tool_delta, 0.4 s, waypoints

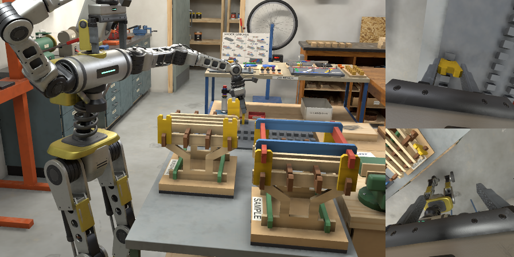R -241 170 1232, 0 100 0, -50 0 -87, 110. L 261 580 1998, 26 96 -3, -14 0 -99, 43. Base. Camera 661, 0 32 95, 100 -1 0

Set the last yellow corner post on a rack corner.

L495545445496500514490 B500500500
